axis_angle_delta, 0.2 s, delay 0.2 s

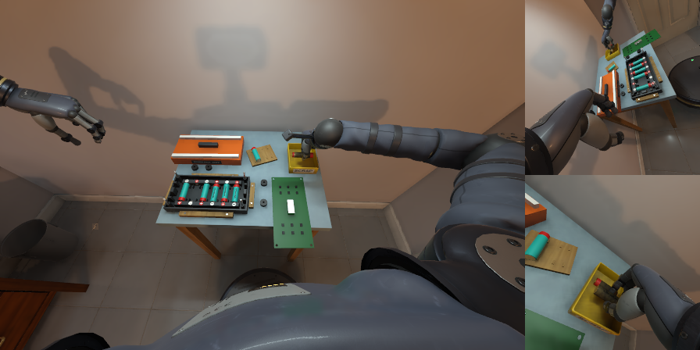R 518 -278 63, 0 0 -100, 96 -27 0, 7, tips 15 31 124, 15 62 126, 7 45 63, -10 42 56, -22 42 51. L 576 360 233, 0 0 -100, -7 100 0, 36, tips 15 -21 125, 24 -72 125, 6 -72 126, -10 -40 66, -22 -39 60. Base. Head -14 55. Camera 120 -17 564, 56 -14 -82, -24 -97 0

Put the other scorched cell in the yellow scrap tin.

right position: 0.3 0.0 -3.6; rotation: -0.71 0.27 0.65 0.7; gripper: 0.0; thumb: 0.1 0.9 -0.2; index: 0.1 -0.9 -0.3; middle: 0.0 0.0 0.0; ring: 0.0 -0.1 0.0; little: 0.0 0.0 0.0
left position: 0.0 0.0 0.0; gripper: 3.7; thumb: 0.0 0.1 0.0; ring: 0.0 0.0 0.0; little: 0.0 0.0 0.0
base: 0.0 0.0 0.0
